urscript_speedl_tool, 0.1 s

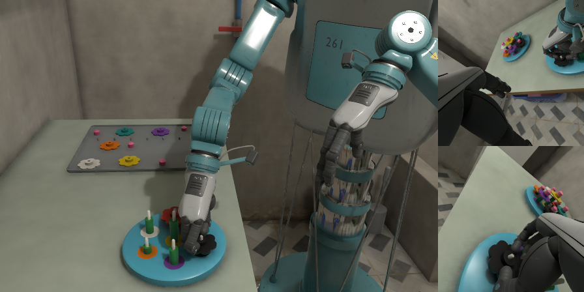R -27 475 543, 0 100 0, -32 0 -95, 15, tips 17 24 106, 18 66 108, 6 44 67. L 214 299 548, 0 100 0, 69 0 72, 96, tips 15 12 123, 21 -106 124, 4 -106 125. Base. Camera 1290, 1 44 90, 100 -2 0

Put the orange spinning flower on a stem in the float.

speedl(in_tool([0.000, 0.000, 0.000, 0.00, 0.00, 0.00]), a=5) # right
rq_move(203) # right
set_thumb([0.000, 0.000, 0.000]) # right
set_index([0.000, 0.000, 0.000]) # right
set_middle([0.000, 0.007, 0.017]) # right
speedl(in_tool([0.000, 0.000, 0.000, 0.00, 0.00, 0.00]), a=5) # left
rq_move(0) # left
set_thumb([0.000, 0.000, 0.000]) # left
set_index([0.000, 0.000, 0.000]) # left
set_middle([0.000, 0.000, 0.000]) # left
set_base([0.000, 0.000, 0.00])
